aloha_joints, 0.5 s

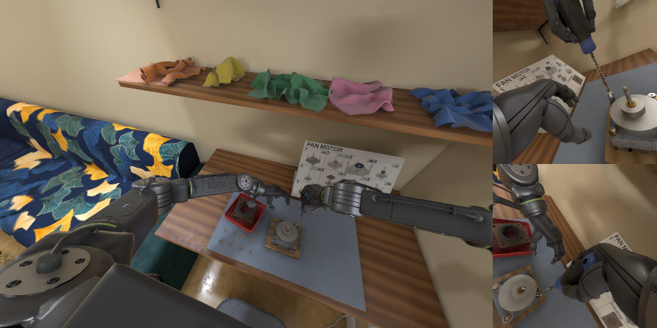R joints 88 41 -109 118 43 -55 71, 481 -71 251, -2 0 -100, 91 42 -2, 21, tips 13 21 104, 20 55 105, 6 54 105, -9 37 47, -18 36 43. L joints 50 33 -80 79 114 -25 -48, 518 13 141, -4 -43 -90, -51 79 -35, 49, tips 13 -8 104, 20 -70 106, 5 -70 105, -8 -34 55, -18 -33 50. Torso joints 842. Base. Camera 131 27 754, 66 23 -71, 33 -94 0
[0.871, 0.577, -1.391, 1.374, 1.991, -0.437, -0.841, 0.61, 0.013, -0.008, 0.104, 0.020, -0.070, 0.106, 0.005, -0.070, 0.105, -0.008, -0.034, 0.055, -0.018, -0.033, 0.050, 1.535, 0.711, -1.909, 2.064, 0.747, -0.961, 1.245, 0.26, 0.013, 0.021, 0.104, 0.020, 0.055, 0.105, 0.006, 0.054, 0.105, -0.009, 0.037, 0.047, -0.018, 0.036, 0.043, 0.842, 0.000, 0.000, 0.000]

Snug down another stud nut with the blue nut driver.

[0.877, 0.579, -1.397, 1.377, 1.994, -0.434, -0.839, 0.61, 0.013, -0.009, 0.105, 0.020, -0.070, 0.106, 0.005, -0.070, 0.105, -0.008, -0.034, 0.055, -0.018, -0.033, 0.050, 1.701, 0.701, -2.089, 1.864, 1.618, -0.511, -0.101, 0.08, 0.016, 0.044, 0.097, 0.018, 0.042, 0.101, 0.005, 0.045, 0.102, -0.009, 0.036, 0.048, -0.018, 0.036, 0.043, 0.840, 0.000, 0.000, 0.000]
